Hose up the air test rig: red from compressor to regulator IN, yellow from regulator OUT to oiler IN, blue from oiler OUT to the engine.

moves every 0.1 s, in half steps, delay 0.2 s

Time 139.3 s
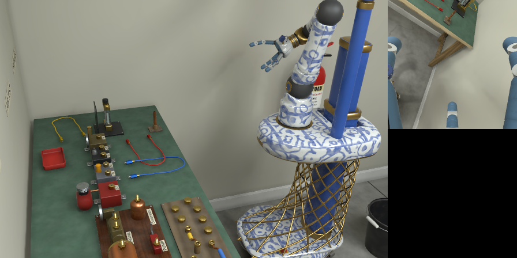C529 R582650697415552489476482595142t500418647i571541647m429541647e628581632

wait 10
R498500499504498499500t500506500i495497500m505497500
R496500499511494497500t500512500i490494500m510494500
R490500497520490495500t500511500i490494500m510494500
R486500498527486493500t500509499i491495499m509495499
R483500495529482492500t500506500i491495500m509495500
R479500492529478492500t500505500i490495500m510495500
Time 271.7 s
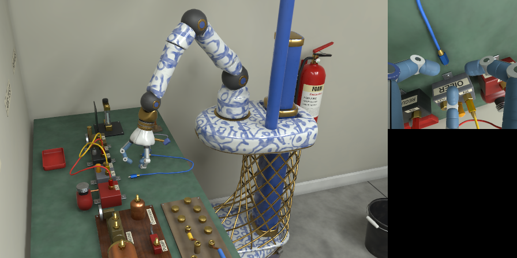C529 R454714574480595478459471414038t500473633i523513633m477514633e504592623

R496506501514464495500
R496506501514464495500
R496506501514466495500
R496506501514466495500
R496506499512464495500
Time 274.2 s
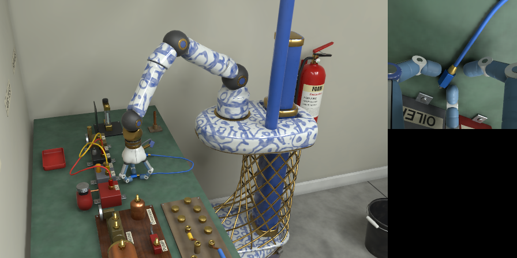C529 R451730574500600500533500406034t500475633i521513632m478512632e488610618

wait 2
R500500500t500502499i497498499m503498499
Rt500505498i494496497m506497497
Rt500506498i493496497m507496497
Ri494497497
Rt500499502i501501503m499501503
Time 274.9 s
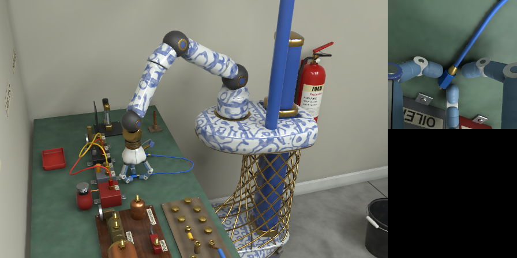C529 R451730574500600500533500406026t500478631i518510630m482510630e488610618

Rt500497502i499500503m497502503
Ri499499503
Ri497498501
Ri496498501
Ri496498500
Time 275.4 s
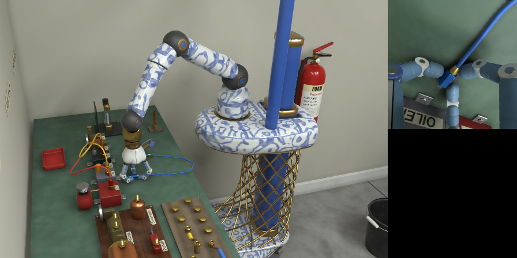C529 R451730574500600500533500406024t500478632i515509632m482511632e488610618

Ri496497500
Ri496497500
Ri496497500
Rt500503499i499499498m502499499
Rt500506498i497498497m505497498
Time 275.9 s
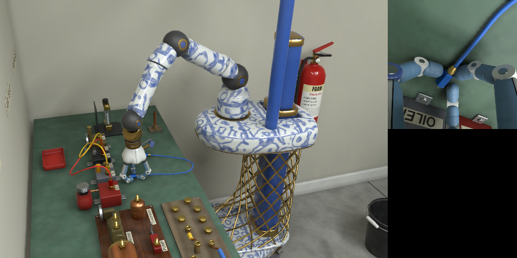C529 R451730574500600500533500406020t500477632i510506633m482511632e488610618

Rt500507497i495497495m507496496
Rt500504499i498498498m503498498
Rt500502500i499497500m500500501
Rt500503499i499497500m499500501
R500498500i499496499m501499500
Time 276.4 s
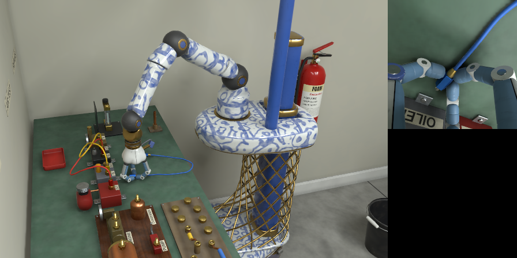C529 R451730574500600500533500406013t500481632i507506631m487508630e488610618

R499494502
R499488502t500502499i500497499m499500500
R502484501t500503498m499500500
R501480498i499497499m500499500
R500478500i498496498m502499499
